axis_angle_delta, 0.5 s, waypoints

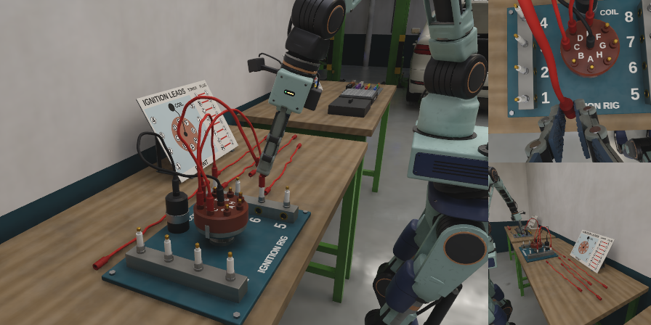R 351 437 1063, 29 5 -96, 21 -98 1, 15. Base. Camera 98 1087 1328, 39 -85 -36, -91 -42 0

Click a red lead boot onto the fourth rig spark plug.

position: 9.6 10.4 -1.9; rotation: 0.08 -0.85 -0.51 32.7; gripper: 0.0
base: 0.0 0.0 0.0
